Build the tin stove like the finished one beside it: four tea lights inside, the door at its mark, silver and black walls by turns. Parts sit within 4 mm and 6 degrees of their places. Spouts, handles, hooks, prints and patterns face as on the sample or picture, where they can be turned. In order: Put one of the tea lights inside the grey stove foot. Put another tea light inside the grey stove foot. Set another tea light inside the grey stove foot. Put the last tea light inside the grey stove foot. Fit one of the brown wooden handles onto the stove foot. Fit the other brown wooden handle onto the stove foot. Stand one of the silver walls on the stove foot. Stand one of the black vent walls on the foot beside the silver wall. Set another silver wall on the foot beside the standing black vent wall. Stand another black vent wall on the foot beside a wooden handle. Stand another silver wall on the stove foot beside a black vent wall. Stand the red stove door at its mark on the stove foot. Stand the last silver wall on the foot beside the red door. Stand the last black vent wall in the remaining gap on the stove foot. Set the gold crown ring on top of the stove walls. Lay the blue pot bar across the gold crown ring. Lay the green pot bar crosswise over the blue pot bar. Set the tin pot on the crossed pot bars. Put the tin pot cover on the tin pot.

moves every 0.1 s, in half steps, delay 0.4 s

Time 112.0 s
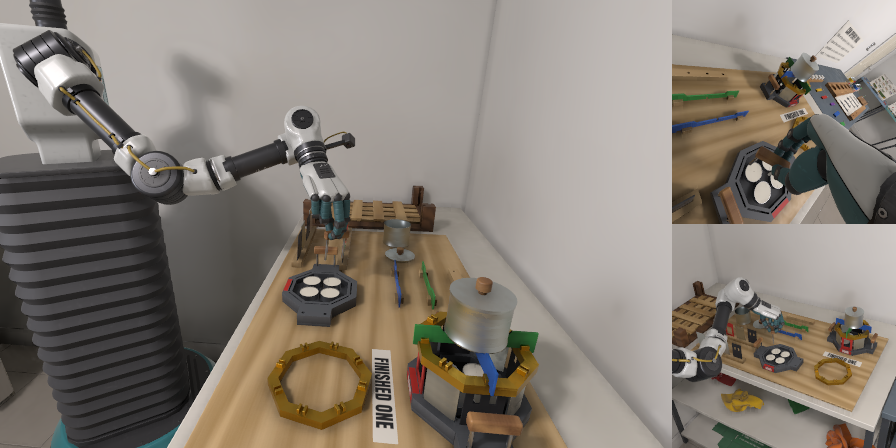C520 R498562403500600497544497410009t516533624i523557626m506557625r490543556l478542551e410538421

R472508434500542500500
R474506438499538502500
R480508450499532502500
R485512466499524502500
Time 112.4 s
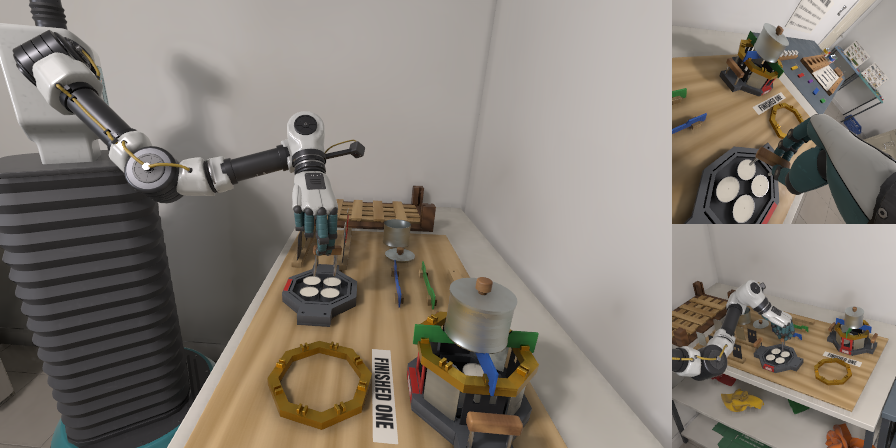C520 R494564392499600496520497402009t515533624i523557626m506557625r490543556l478542551e410536418

R489524482500514500500
R491530488498506499500
R494524495
hold
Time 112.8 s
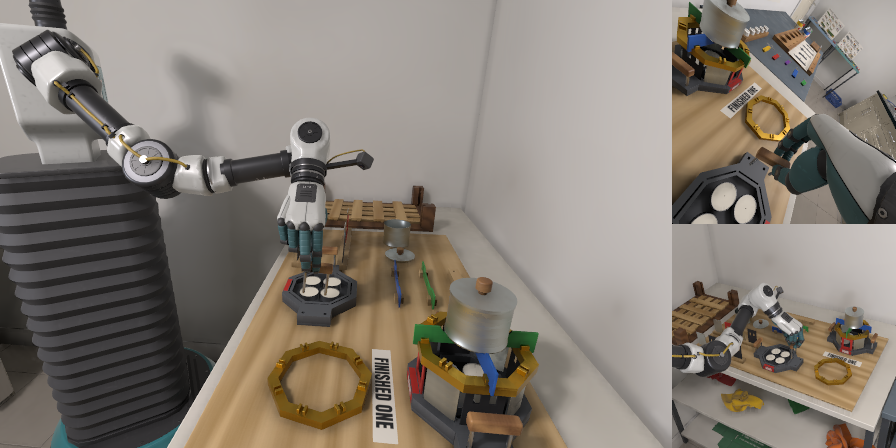C520 R490567380497600497496497400009t515533624i523557626m506557625r490543556l478542551e412532415

hold
hold
hold
hold
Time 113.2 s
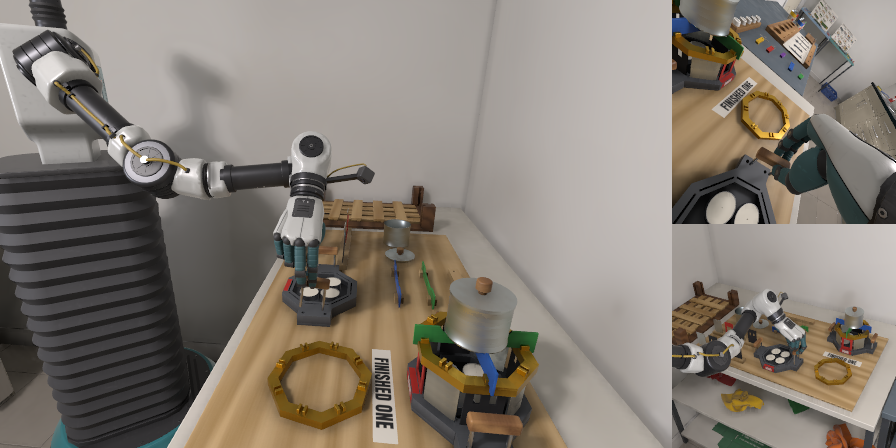C520 R489572378497600497491496400009t515533624i523557626m506557625r490543556l478542551e412533415

hold
hold
R496496502498500496500
R494498501497500490500
R493500500494502488500
R494500498494502488500
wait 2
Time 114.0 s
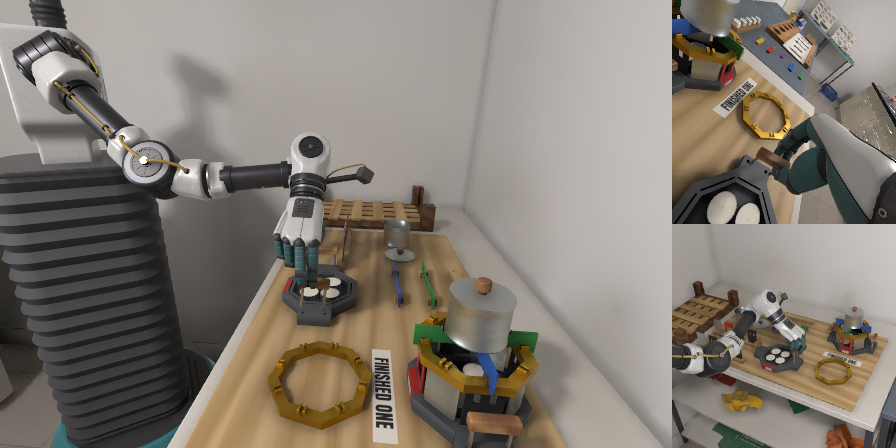C520 R489572378499600496491496400009t515533624i523557626m506557625r490543556l478542551e412533415

hold
R498502499
R500508497
R500506497
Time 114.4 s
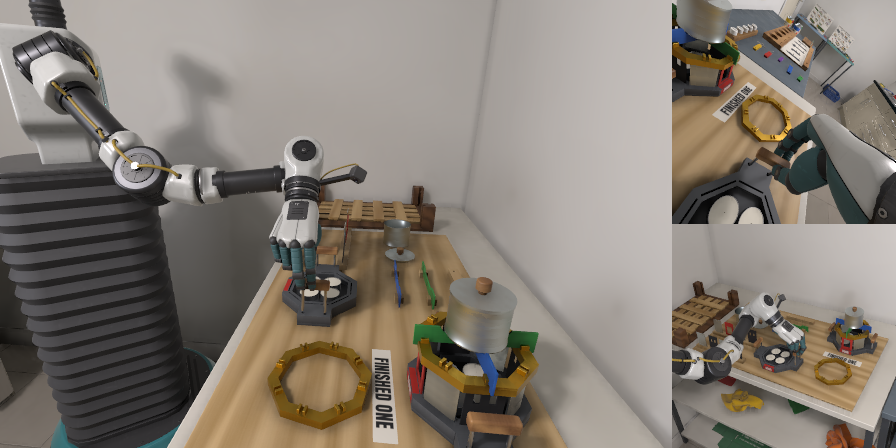C520 R489573378505600493490493401009t515533624i523557626m506557625r490543556l478542551e408536413

R500500500t502520493i499488495
hold
hold
R496510502498502496500t503524491i497487495m499491496
R492518504496504492500t504532486i496482493m499487494
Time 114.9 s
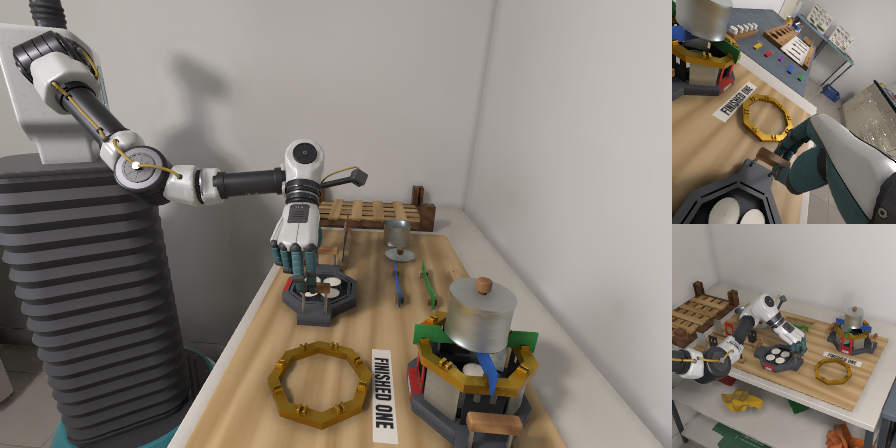C520 R489574377505600493490493401009t515533624i522557626m506557625r490543556l478542551e408535413

R492524504t505533485i496482492
R498524503i496481492m499485493
R499526502500500500500t505533485i497480491
R498526503
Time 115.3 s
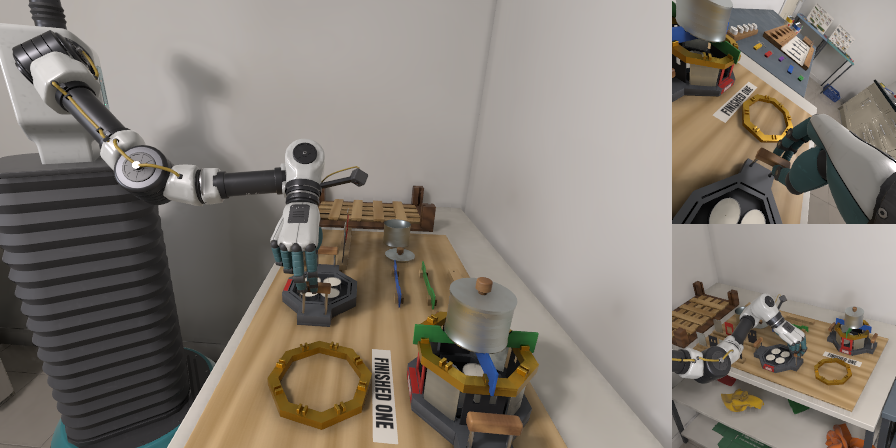C520 R490574377506600493490493401008t515533624i524556625m506557625r490543556l478542551e408536413

R496520502
hold
hold
R496508502
